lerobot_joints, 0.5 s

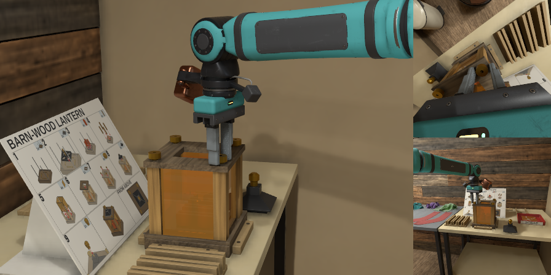R joints 17 -4 99 0 84 -8, 595 -166 204, 0 0 -100, 17 99 0, 33. Camera 160 847 518, 40 -88 -24, -91 -41 -2
{"j1.pos": 17.2, "j2.pos": -3.7, "j3.pos": 99.1, "j4.pos": -0.1, "j5.pos": 84.4, "j6.pos": -7.6, "grip.pos": 30}

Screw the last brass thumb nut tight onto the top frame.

{"j1.pos": 17.4, "j2.pos": -3.8, "j3.pos": 99.1, "j4.pos": 0.2, "j5.pos": 84.3, "j6.pos": -78.6, "grip.pos": 30}
